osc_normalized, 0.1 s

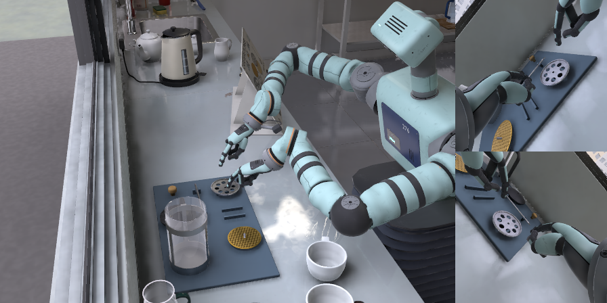R 541 -229 60, 12 7 -99, 98 16 13, 0, tips 28 66 79, 24 92 102, 4 34 54. L 547 -72 59, 12 -6 -99, -97 23 -13, 0, tips 28 -66 79, 24 -93 102, 5 -34 54. Base. Camera 866 1032 889, -20 -83 -52, -97 25 -2

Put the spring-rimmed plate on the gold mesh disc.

[0.000, 0.000, -0.015, 0.000, 0.000, 0.000, 1.00, 0.000, 0.000, 0.000, 0.000, 0.000, 0.000, 0.000, 0.000, 0.000, -0.003, -0.002, -0.012, 0.000, 0.000, 0.000, 1.00, 0.000, 0.000, 0.000, 0.000, 0.000, 0.000, 0.000, 0.000, 0.000, 0.000, 0.000, 0.000]
